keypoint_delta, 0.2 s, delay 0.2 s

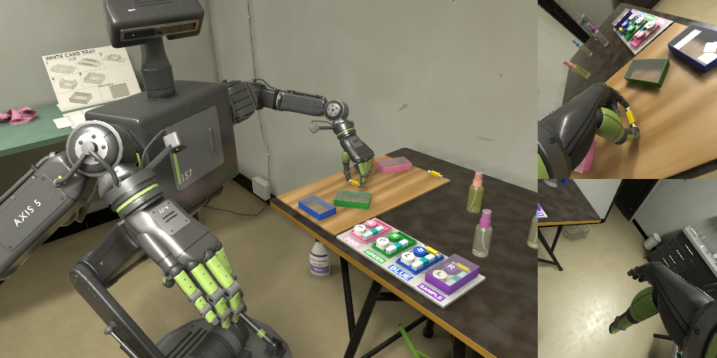R -120 370 430, 0 100 0, 85 0 -53, 96, tips 15 -12 123, 21 106 124, 4 106 125, -13 107 122, -28 104 102. L 216 596 1158, 0 100 0, -51 0 86, 28, tips 15 -17 125, 15 -76 126, 6 -44 75, -10 -40 66, -21 -39 60. Base. Camera 620, -4 44 90, 100 8 0

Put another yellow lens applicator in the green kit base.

R500500500 L500500500508500486492500513t500493499i501508499m500500496r500500497l501500497 B500500500
